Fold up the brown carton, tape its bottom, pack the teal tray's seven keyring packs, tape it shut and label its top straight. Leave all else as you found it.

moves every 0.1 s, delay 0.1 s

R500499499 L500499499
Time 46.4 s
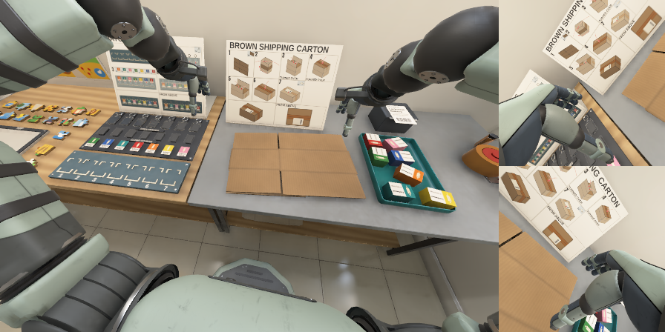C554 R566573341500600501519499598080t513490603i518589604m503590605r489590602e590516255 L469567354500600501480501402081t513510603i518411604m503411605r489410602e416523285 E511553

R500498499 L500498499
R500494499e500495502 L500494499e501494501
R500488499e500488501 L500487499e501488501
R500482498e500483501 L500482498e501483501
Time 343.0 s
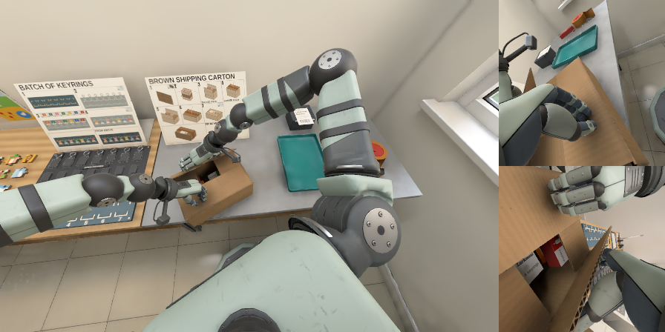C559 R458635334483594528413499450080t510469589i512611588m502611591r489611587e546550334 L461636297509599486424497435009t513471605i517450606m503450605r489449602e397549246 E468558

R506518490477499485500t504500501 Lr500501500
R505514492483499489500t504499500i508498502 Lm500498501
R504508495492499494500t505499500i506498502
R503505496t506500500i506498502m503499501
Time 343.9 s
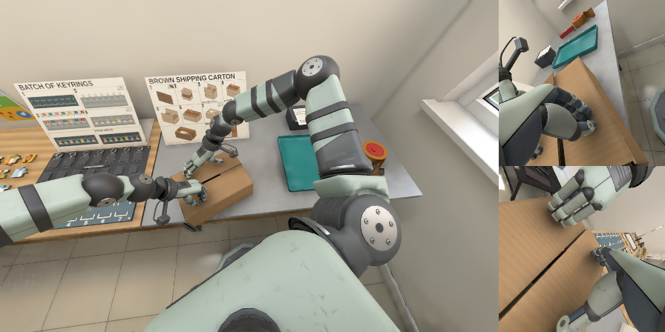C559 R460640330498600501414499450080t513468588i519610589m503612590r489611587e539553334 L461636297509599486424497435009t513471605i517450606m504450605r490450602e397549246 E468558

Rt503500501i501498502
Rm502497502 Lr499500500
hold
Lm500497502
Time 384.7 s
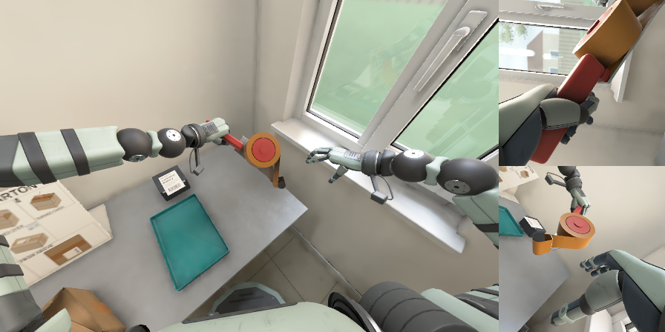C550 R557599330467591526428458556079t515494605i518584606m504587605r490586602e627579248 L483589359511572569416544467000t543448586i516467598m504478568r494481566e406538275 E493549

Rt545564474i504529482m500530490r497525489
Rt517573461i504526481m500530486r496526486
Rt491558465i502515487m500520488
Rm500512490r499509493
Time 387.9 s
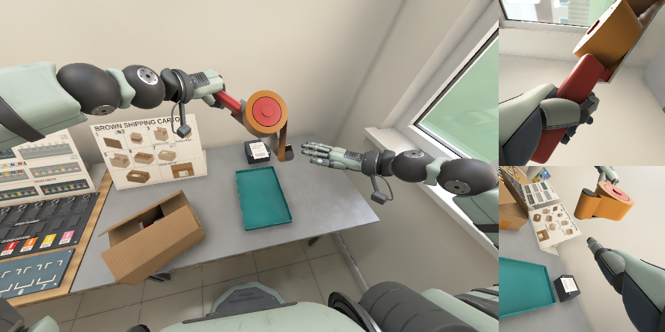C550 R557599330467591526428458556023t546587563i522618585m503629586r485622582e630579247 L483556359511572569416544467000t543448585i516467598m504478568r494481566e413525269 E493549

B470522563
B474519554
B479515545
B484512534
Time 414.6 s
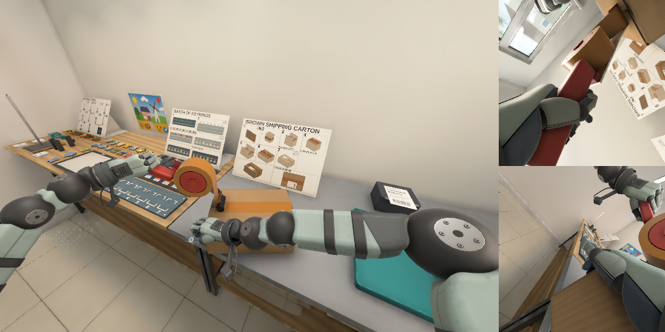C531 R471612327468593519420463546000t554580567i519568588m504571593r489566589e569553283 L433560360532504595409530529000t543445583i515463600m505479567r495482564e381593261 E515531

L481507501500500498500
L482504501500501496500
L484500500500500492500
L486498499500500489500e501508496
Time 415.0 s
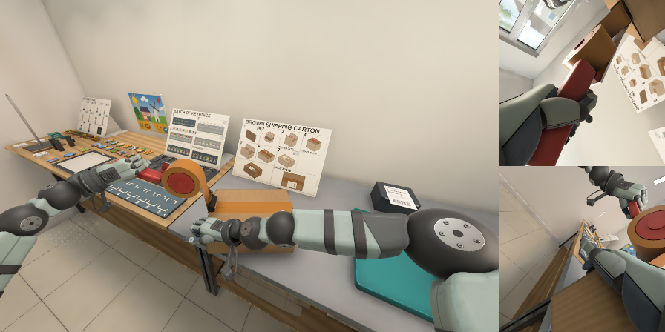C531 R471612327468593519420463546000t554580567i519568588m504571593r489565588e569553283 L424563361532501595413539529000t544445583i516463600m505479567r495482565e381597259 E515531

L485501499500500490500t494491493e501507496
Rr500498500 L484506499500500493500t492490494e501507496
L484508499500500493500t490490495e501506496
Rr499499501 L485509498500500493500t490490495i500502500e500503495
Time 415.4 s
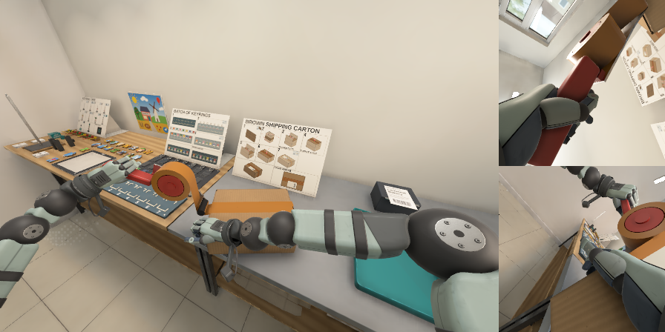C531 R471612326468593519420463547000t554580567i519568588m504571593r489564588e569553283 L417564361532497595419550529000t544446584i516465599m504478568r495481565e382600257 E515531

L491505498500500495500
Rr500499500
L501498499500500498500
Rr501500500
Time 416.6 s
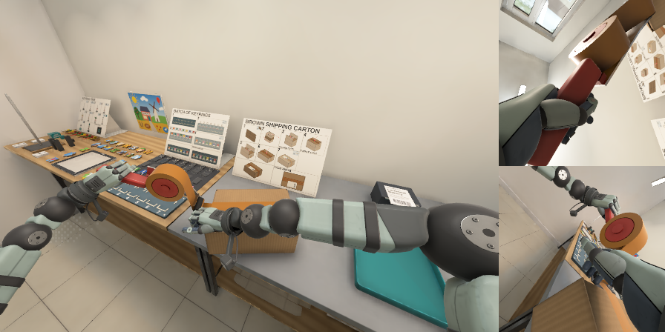C531 R475601327468593519419463546000t554580567i519568588m504571593r488565589e573546279 L413567361532494594422555530000t540447586i516465600m504478568r495481565e382601255 E515531

R547493502500498500500e539504488
R550497503500497500500
R551498504499497499500
R550498506499496497500
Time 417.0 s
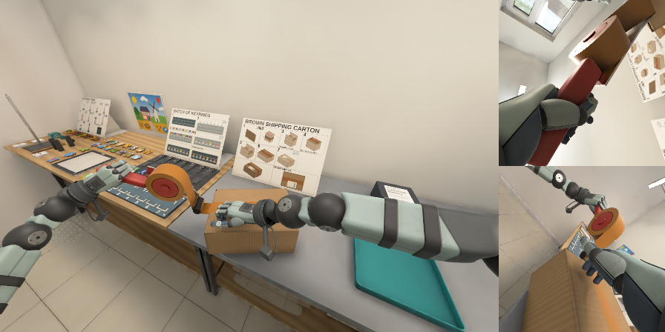C531 R492599328467593518418463543000t554580567i519568588m504571593r488566589e585547274 L412567361532495594422555530000t540447586i516465600m504478568r495481565e381601255 E515531

R549497509498495495500
R549496511498494494500
R549496511498493494500
R548497511497493494500
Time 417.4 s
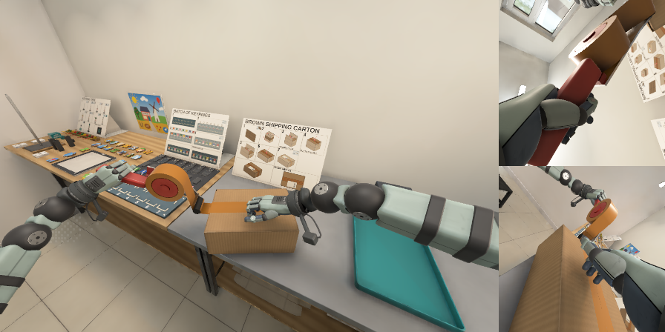C531 R514598333473595513412470537000t554580567i519568588m504571593r488566589e596547267 L412567361532495595422555530000t540447586i516465600m504478568r495481565e381601255 E515531

R548496511497493493500
R549496511498493493500
R549496511498493493500
R548498511497493493500 L501499498
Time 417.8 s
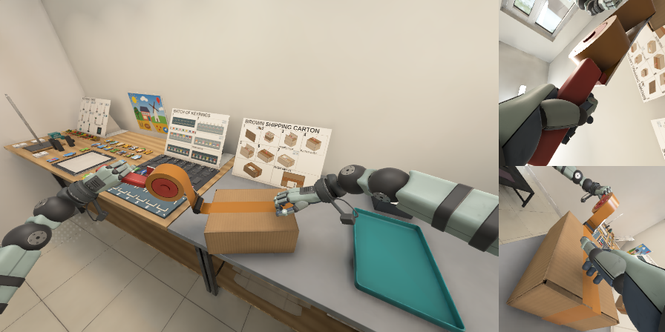C531 R536596338482598507406480528000t554580567i519568588m504571593r488566589e598545265 L412567361532495595422555530000t540447586i516465600m504478568r495481565e381601255 E515531

R546499511497494494500 L500501498499500497500
R536507508498495495500 L496511497498499492500
R520522503 L490526495497499484500
R506532500500499499500 L486537494496499478500e510531489
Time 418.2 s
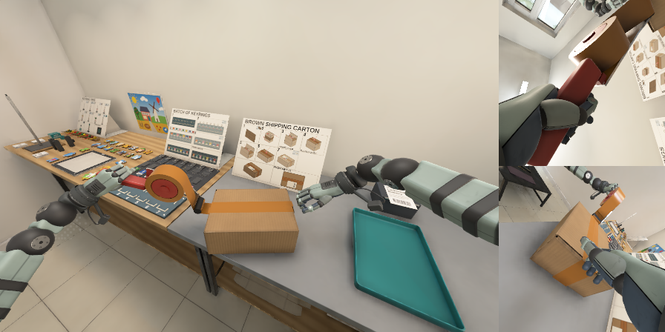C531 R553599342489599502403489521000t554580567i519568588m504571593r488566589e594545267 L411571360531494595426561528000t540447586i516465600m504478568r495481565e382603254 E515531

R500535499 L486539494496498477500e513534490
R495528499 L489532495497499481500e514531494
R490516498 L494519497498500489500e510520499
R490506498 L498508498499500495500e505509500
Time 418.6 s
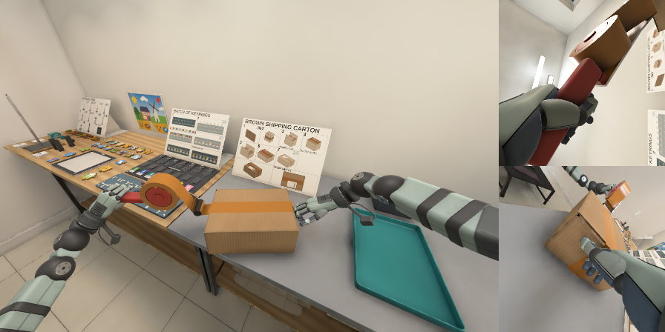C532 R551613342490599502403489520000t554580567i519568588m504571593r488566589e596551270 L405587359528490596446581524000t540447586i516465600m504478568r495481565e387618250 E515531

R495501498 Le503505501
hold
hold
hold
hold
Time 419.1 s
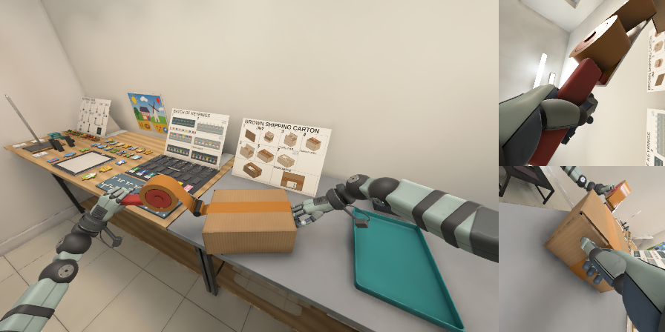C531 R550613342489599502403489520000t554580567i519568588m504570593r488566589e595551270 L404588359527490596447581524000t540447586i516465600m504478568r495481565e388619250 E515531

hold
L501498497
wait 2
Rm500501500
hold
L501499499499500498500
L504506499499500496500
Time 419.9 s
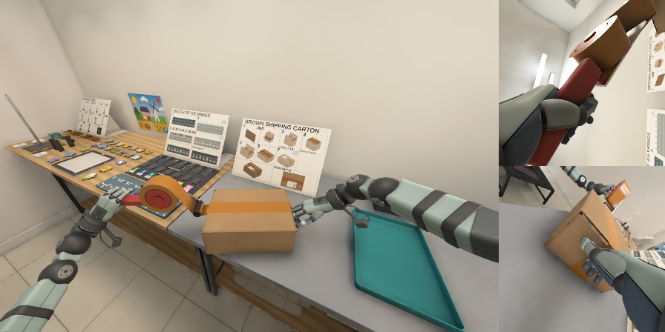C531 R550613342489599502403489520000t554580567i519568588m504570593r488566589e595551270 L404588358527490596447581524000t540447586i516465600m504478568r495481565e388619249 E515531

L508513499500500495500
L511512500500500496500
L512506499500500497500
L512502499e500500501
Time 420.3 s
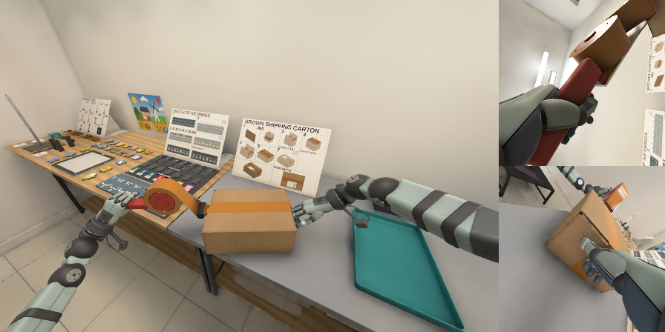C531 R550613342489599502403489520000t554580567i519568588m504570593r488566589e595551270 L407593359527489596450583523000t540447586i516465600m504478568r495481565e390622249 E515531

L511500498
L508499498
Rm500502500
hold
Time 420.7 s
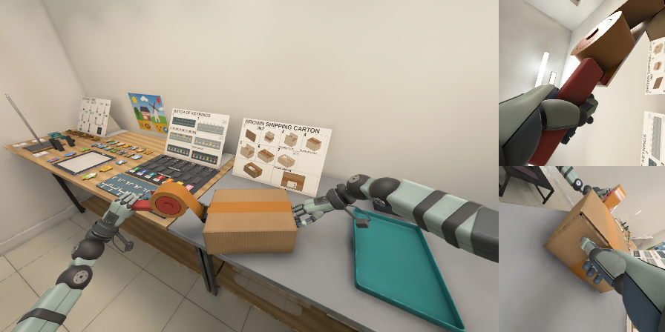C531 R551613342489599502403489521000t554580567i519568588m504569593r488566589e596551270 L411594359527489596450583524000t540448587i516465600m504478568r494481566e390622249 E515531

Rm500503500
L503499499
L504504499
Rm500503500 L504509499
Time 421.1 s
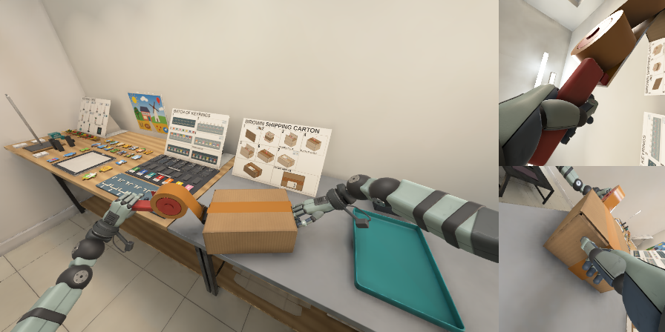C531 R551613342489599502403489521000t554580567i519568588m504570593r488566589e596551270 L411594359527489596450583524000t539448587i516465600m504478568r494481566e389622249 E515531

L504512499
L503512499t502486488
L503512499i501503499
Rm501503500 L504511499t501486488
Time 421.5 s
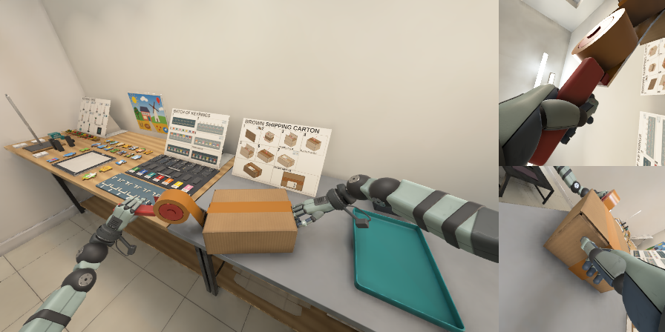C531 R551613342489599502403489521000t554580567i519568588m504570594r488566589e596551270 L411600359527489596450583524000t542449586i516465600m504478568r494481566e390623250 E515531

L504506498t499486489
L502501498t497486489
Lt497486489
L502499499
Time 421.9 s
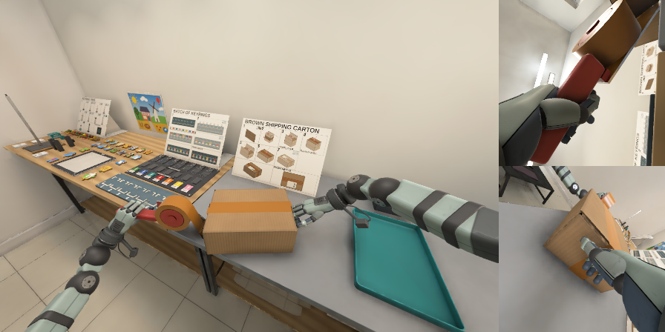C531 R550613342489599502403489521000t554580567i519568588m504571594r488566589e596551270 L411603359527489596450583524000t546448584i517466600m504478568r495481566e391625249 E515531

L501497499
Rm500502499 L498486498499500502500
L495474498499500507500
L493468498500500510500
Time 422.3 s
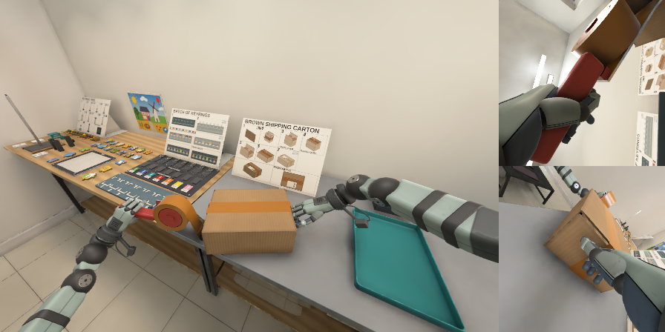C532 R550613342489599502403489520000t554580567i519568588m504572593r488566589e595551270 L410599359528490596446581524000t547448583i517467600m505478568r495481566e390623249 E515531

Rm500501500 L493468499499500510500
L493468499499499509500e488473501
Rm501500500 L493468498499499509500e491476501
L493468498499500510500e492477502
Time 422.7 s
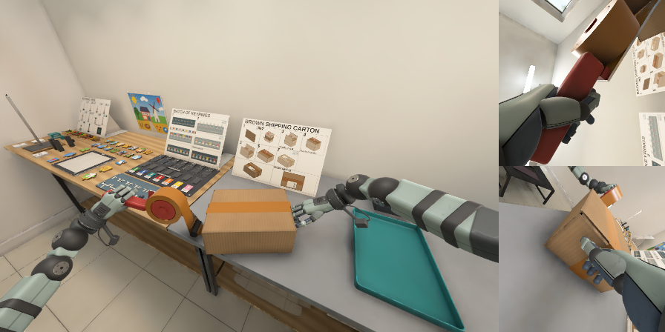C531 R550613342490599502403489520000t554580567i519568588m504572593r488566589e595551270 L407586359528495596433571523000t548448583i517467600m505478568r495481566e383610249 E515531

L494470498499500509500e493478503
L497481499500500505500e496486503
Rm500499500 L499491499500500501500e499495503
Le500500501
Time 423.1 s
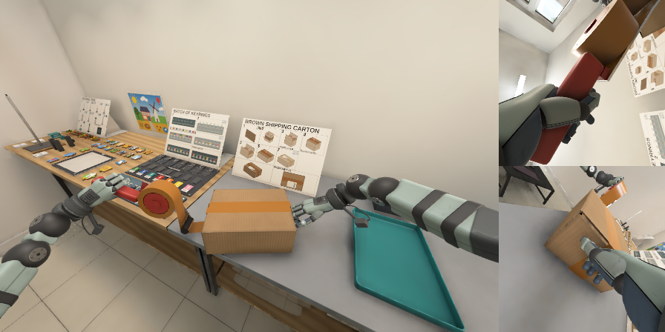C531 R550613342489599502403489520000t554580567i519568588m505571593r488566589e595551270 L405577359529498596425562524000t548447583i517467600m505478568r495481566e380601250 E515531

Rm499499500 L500498498
hold
L502495499499500499500
R503497499 L511480502499499503500i499502499r500501494
R507494499 L520464505498499507500i499503499
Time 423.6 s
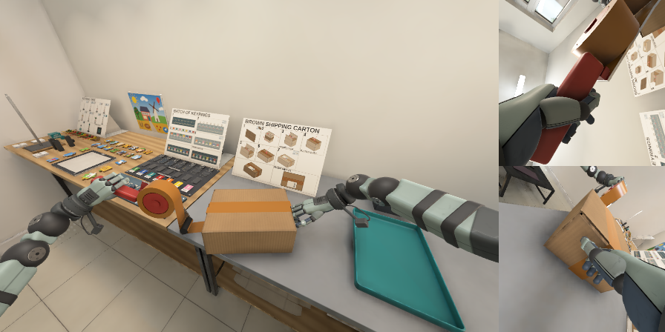C531 R550613342490599502403489520000t554580567i519568588m504570593r488566589e595551270 L405576359529499596425562523000t548447583i517467600m505478568r495481566e380600250 E515531

R509492499 L525457507498499508500
R509492500 L525456507498499508500
R508492500 L524456507498498508500i499503498
R508491499 L523456507498498507500
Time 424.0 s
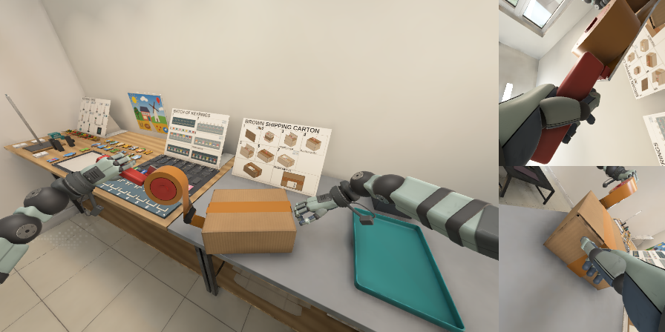C531 R553610343490599502403489520000t554580567i519568588m504570593r488566589e596550269 L415560362527504596417552521000t548448583i518467600m505478568r495481566e379591255 E515531

R509482499 L522456505498499506500
R509472499 L520456502499500505500
R509461499 L517457500499500504500
R508455499 L515457499499499503500
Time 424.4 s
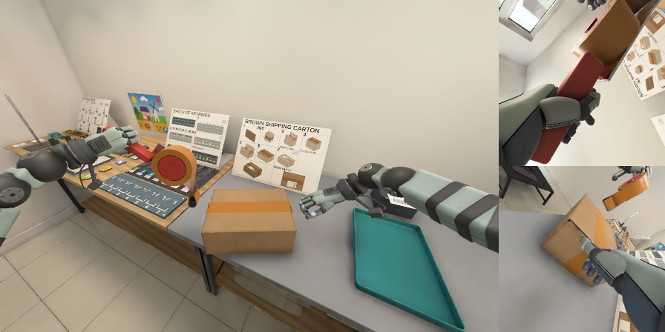C532 R556603343490599502403489520000t554580567i519568588m504570593r488566589e595547268 L424542365525508596411542519000t548448583i517468599m505478568r495481566e381582265 E515531

R506454499 L518457498
R504458499 L522457498500500501500
R502463499 L527459498500500501500
R501470498 L531462499499500501500
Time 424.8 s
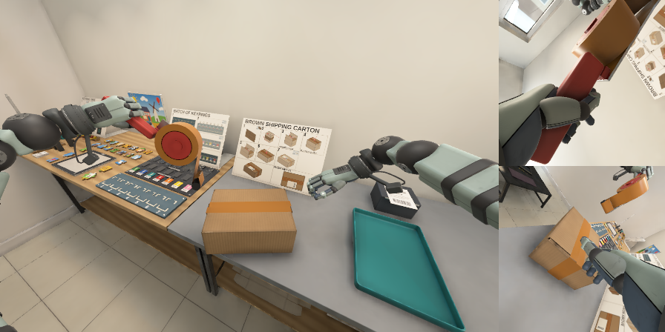C531 R559582343490599502403489520000t554580567i519568588m504570593r488566589e591540266 L433522365524510597409537519000t548448583i517468599m505478568r495481566e387568275 E515531

R501482498 L537467499499500502500
L538474499499500502500
L525485498
L509494498
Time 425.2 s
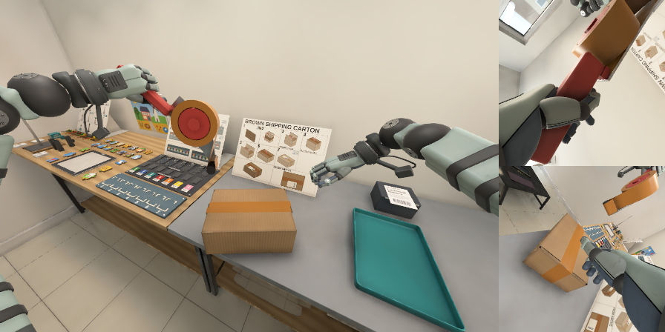C531 R559575343490599502403489520000t554580567i519568588m504570593r488566589e589539266 L447511365524511596408534519000t548448583i517468599m505478568r495481566e392559280 E515531

L500498498500500499500
hold
hold
hold
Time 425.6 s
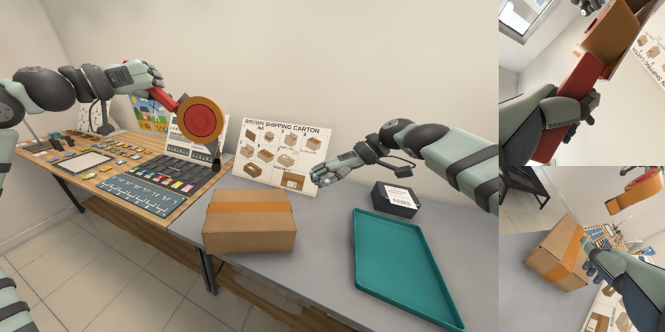C532 R559575343490599502403489520000t554580567i519568588m504570593r488566589e589539266 L449510365524511597408533519000t548448583i517468599m505478568r495481566e393558281 E515531

R502500498
R503500498 L502499498
R503500499
hold
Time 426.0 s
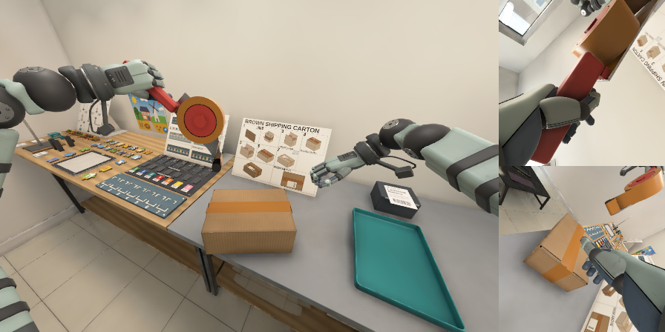C532 R559576343490599502403489520000t554580567i519568588m504570593r488566589e589539266 L449510365524511597408533519000t548448583i517468599m505478568r495481566e392558281 E515531

hold
R501499498
hold
R501497498 L501495498
R501493498e496494504 L501491498e501491500
R500487498e497488504 L501486498e500486500
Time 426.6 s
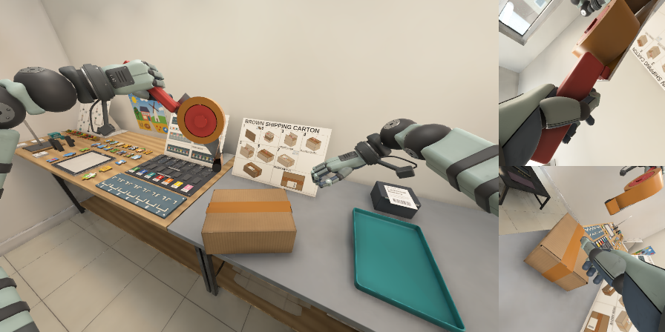C532 R560575343490599502403489520000t554580567i519568588m504570593r488566589e589539266 L449509365524511597408533519000t548448583i517468599m505478568r495481566e393558281 E515531

R500482498e498483503 L501481497e500482500
R501479498e498481502 L501478498e501479501
R501474498e497479502 L501473498e503475502
R501473498e496479502 L501472498e504475503
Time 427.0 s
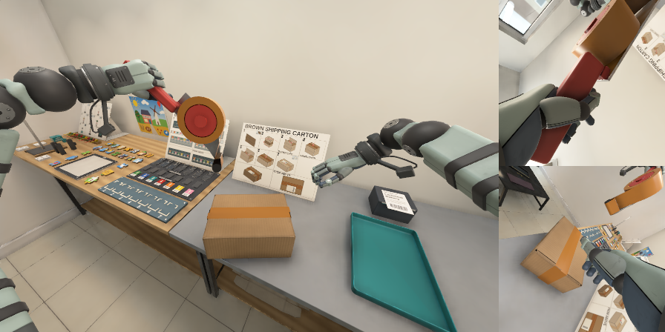C532 R560576343490599502403489520000t554580567i519568588m504570593r488566589e589539266 L449510365524511597408533519000t548448583i517468599m505478568r495481566e392558281 E515531

R500476498e497480502 L501475498e502477502
R500479498e499481502 L501478498e501479501
R501480498e499481502 L500478498e501479501
R501479498e498481502 L501477498e501479501
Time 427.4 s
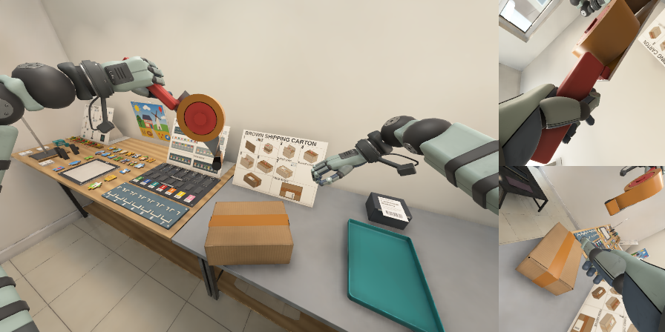C532 R560574343490599502403489520000t554580567i519568588m504570593r488566589e588539266 L449508365524511597408533519000t548448583i517468599m505478568r495481566e393557281 E515531

R501480498e499481502 L501478498e501480501
R501479498e499481502 L501478497e501479501
R501478499e498481503 L501478498e501479501
R501478498e498481503 L501477498e501478502
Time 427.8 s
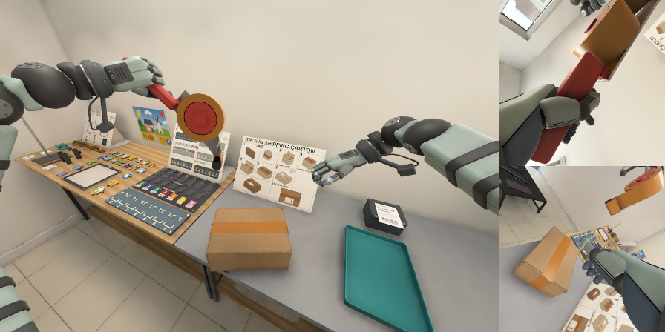C532 R560574343490599502403489520000t554580567i519568588m504570593r488566589e588539266 L449508365524511597408533519000t548448583i517468599m505478568r495481566e393557281 E515531

R501479498e498481502 L501477498e501479502
R501479498e499481502 L501478497e501479501
R501480498e499481502 L501479498e501480501
R500480498e499481502 L501478498e501479502
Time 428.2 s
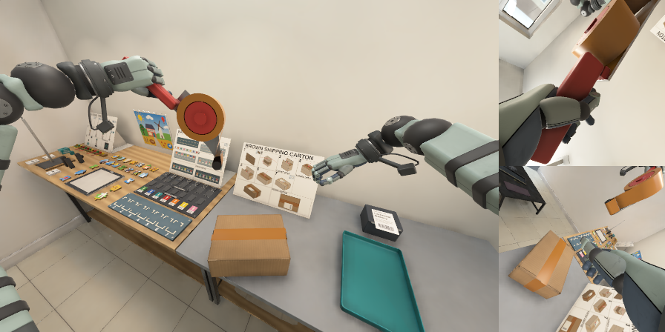C532 R560574343490599502403489520000t554580567i519568588m504570593r488566589e588539266 L449508365524511597408533519000t548448583i517468599m505478568r495481566e393557281 E515531

R500479498e498481502 L501477498e501478502
R501479498e498481502 L501477497e501479501
R501479498e498481502 L501478497e501479501
R501481498e499481502 L501480498e500481501
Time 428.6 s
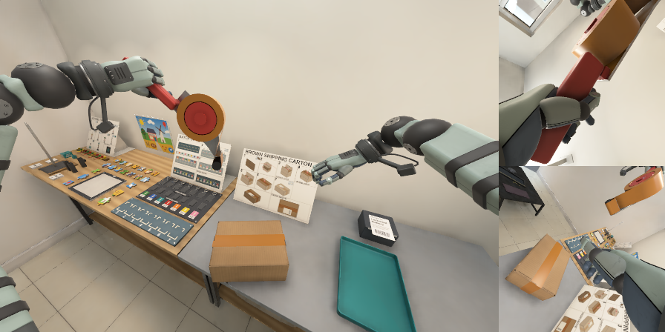C532 R560574343490599502403489520000t554580567i519568588m504570593r488566589e588539266 L449508365524511597408533519000t548448583i517468599m505478568r495481566e393557281 E515531

R501486498e501483502 L501485498e499484501
R501492498e500490502 L501491498e499491500
L501495498e500497500
Le502499502
